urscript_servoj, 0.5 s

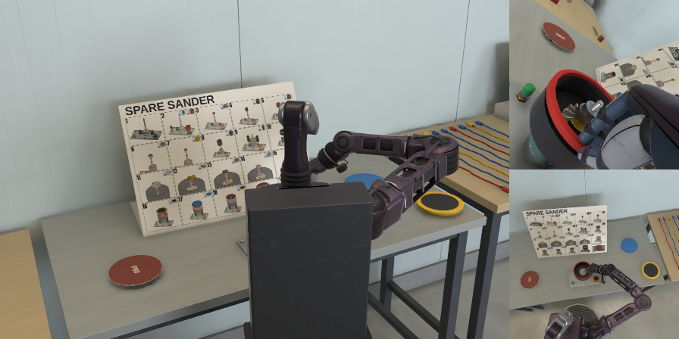R joints 107 56 -104 116 120 -45 -31, 431 -76 161, 4 15 -99, 18 97 15, 0, tips 12 32 104, 19 44 106, 6 45 105, -9 36 47, -18 35 43. Torso joints 595. Base. Camera -1098 161 952, 91 -6 -42, -8 -100 -4
servoj([1.8685, 0.9838, -1.8144, 2.0251, 2.0907, -0.7771, -0.5457])
rq_move(254)
set_thumb([0.012, 0.032, 0.104])
set_index([0.019, 0.044, 0.106])
set_middle([0.006, 0.045, 0.105])
set_ring([-0.009, 0.036, 0.047])
set_little([-0.018, 0.035, 0.043])
set_torso([0.595])
set_base([0.000, 0.000, 0.0000])

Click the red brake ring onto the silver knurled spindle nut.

servoj([1.8556, 0.9853, -1.8181, 2.0273, 2.0801, -0.7676, -0.5487])
rq_move(255)
set_thumb([0.014, 0.042, 0.100])
set_index([0.018, 0.038, 0.103])
set_middle([0.005, 0.038, 0.102])
set_ring([-0.009, 0.037, 0.047])
set_base([0.000, 0.000, -0.0003])
